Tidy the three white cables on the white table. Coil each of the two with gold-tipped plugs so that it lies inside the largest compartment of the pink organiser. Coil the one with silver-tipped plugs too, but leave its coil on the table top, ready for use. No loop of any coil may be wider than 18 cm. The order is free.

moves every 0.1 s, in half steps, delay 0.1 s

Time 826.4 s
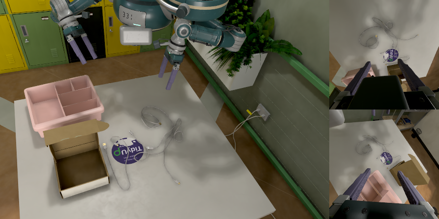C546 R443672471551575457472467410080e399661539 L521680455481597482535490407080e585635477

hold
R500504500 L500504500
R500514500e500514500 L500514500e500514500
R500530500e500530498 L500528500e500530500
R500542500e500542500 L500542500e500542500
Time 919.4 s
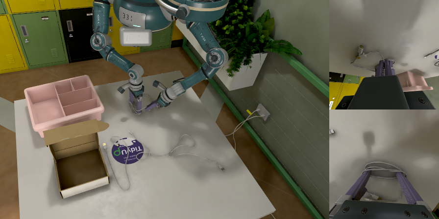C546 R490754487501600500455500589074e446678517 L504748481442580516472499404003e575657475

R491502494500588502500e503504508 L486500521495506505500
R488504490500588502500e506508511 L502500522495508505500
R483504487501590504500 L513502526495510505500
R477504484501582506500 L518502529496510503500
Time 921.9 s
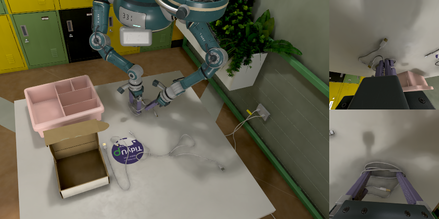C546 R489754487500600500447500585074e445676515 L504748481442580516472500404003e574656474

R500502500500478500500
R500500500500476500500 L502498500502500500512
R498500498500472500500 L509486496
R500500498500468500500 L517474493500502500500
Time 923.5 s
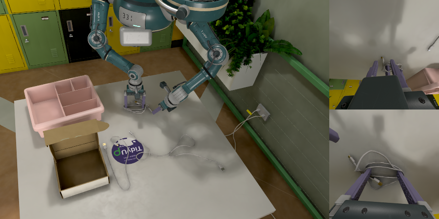C546 R489754486500600500401500489076e444671509 L518743473464586535429499429035e573651470

hold
hold
hold
hold
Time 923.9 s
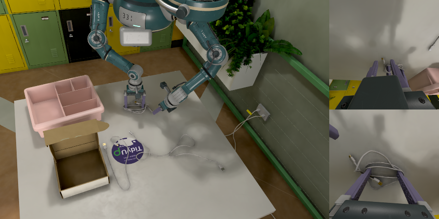C546 R489754486500600500401500486076e444671509 L519743473466587537427500432035e573651470

L490512514500498502496
L483524528503498504493
L476532537505498505500
L476532535505498505500
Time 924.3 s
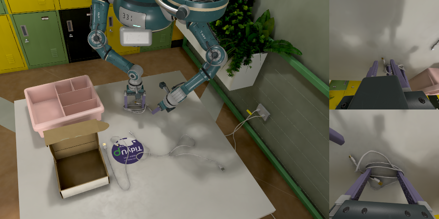C546 R489754486500600500401500486076e444671509 L517745476465586537427500432033e572653470

L482526526
L490520514
L493516507
L493514505
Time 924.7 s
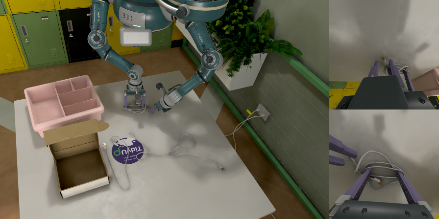C546 R489754486500600500401500486076e444671509 L513751481462584539428500431028e569658471

L496508503
hold
hold
L500500500500500500472
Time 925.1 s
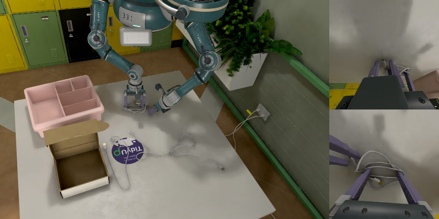C546 R489754486500600500401500486076e444671509 L512753482462584539428499431028e568659471

hold
hold
hold
hold
hold
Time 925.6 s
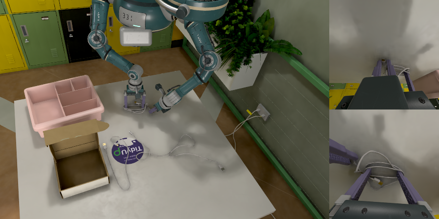C546 R489754486500600500401500486076e444671509 L512753482462584539428499431012e568659471

hold
hold
hold
hold
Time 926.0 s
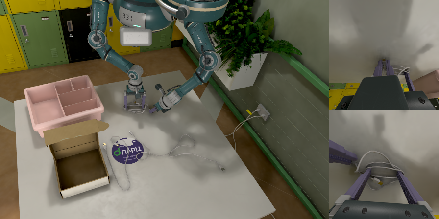C546 R489754486500600500401500486076e444671509 L512753482462584539428499431010e568659471

R500500500500490500500 L513502492471492518500
R500500500500478500500 L521498482447486532500e569472534
R502500502500472500500 L530492474462492523500e549474523
R502500498500472500500 L522490474489502508500
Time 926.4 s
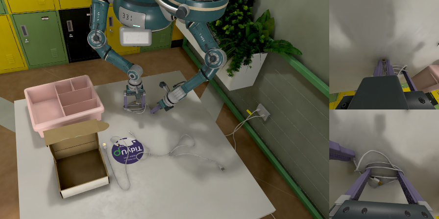C546 R489754487500600500402500479076e444671509 L514753480451585520433478429010e575657475

R497500496500474500500 L504492479502506500500
R500500500500478500500 L497496486504506499500
R498500502500480500500 L492498489504506499500
R500500502500480500500 L490498492504506499500
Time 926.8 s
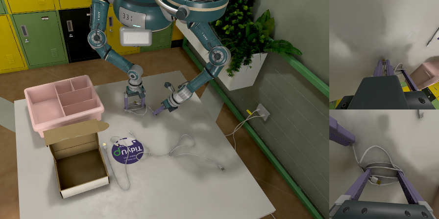C546 R489754486500600500408500461076e444670508 L516751476449584519432473432010e577655476

R498500500500480500500 L490496490504504499500
R500500500500480500500 L490496490504504499500
hold
R500500502502494500500
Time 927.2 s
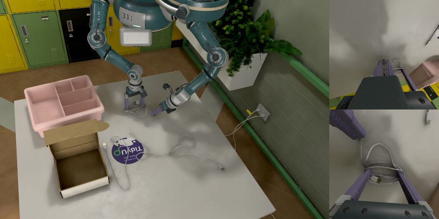C546 R489754486500600499415500448076e444669508 L514750474450583523429476434010e575656474

L502500498500500500500
hold
hold
hold
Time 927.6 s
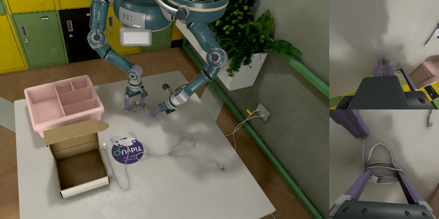C546 R489754486500600500416500446076e444669507 L514750474450583524429476434010e574656474

R498502500500488500500 L495498497500506500500
R498502500500474500500 L491496494500512502500
R498500500500468502500 L488496488500514502500
R498500502500468502500 L486496488500514502500
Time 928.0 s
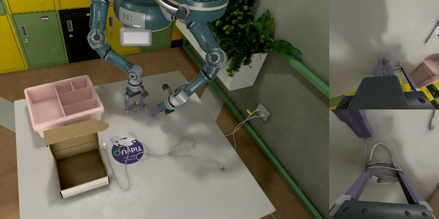C546 R489754486501600500421500439076e444669507 L512750474450583527426476437010e573657474

R497502505500464500500 L475496488500520500500
R497502507502460500500 L463496487502528500500
R497502507502460502500 L457498488502532500500
R497502507502460502500 L459498489500532498500
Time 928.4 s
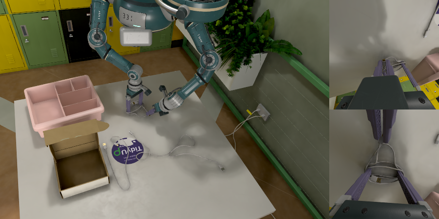C546 R489754485501600499437500422075e444668506 L507749473455581537417477449010e566660471

R499502508502458502500 L464498492500532498500
R499502508502458502500 L466498494500532498500
R502502510502458500500 L471498495502532498500
R502502510502462500500 L475498495502530498500
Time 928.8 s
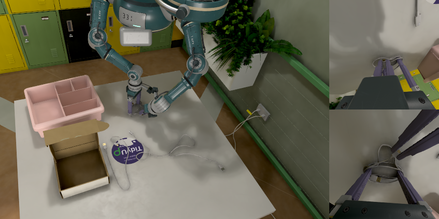C546 R489754485500600499458499409075e445666505 L500749474464580548408478468010e553663467

R499500508502474500500 L482496493500518500500
hold
R501502508
hold
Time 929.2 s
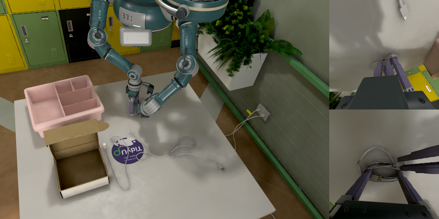C546 R489754485500600499478499402075e445665504 L495749474474579555404479484010e544664466

hold
hold
hold
hold
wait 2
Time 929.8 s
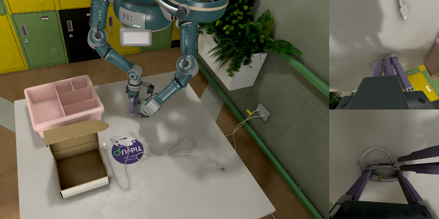C546 R489754485500600499478499402075e445666504 L495749474474579555404479484010e544664466

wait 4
L501500492
hold
hold
R501502508502518500500 L499500494
R501502508502538500500 L500498498498500500510
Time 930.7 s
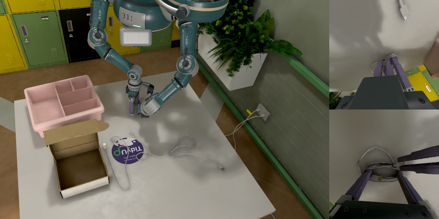C546 R489754485500600499477499403075e445666504 L495749474474579555404479484010e544664466

R501502506502546500500 L500498498
R501500504502544500500 L500500498498500500512
R500500502500536500500
R500500500500524500490 L498500500500500500504
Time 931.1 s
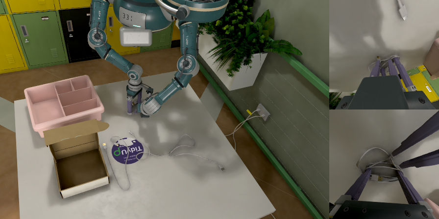C546 R489754486500600500448500415076e444667506 L495749474473580554404479484022e545664466

R500500500500514500490 L500500500
R498500500500508502490 L500498500
L503490495
R502500500500502500490 L506476487498500498500
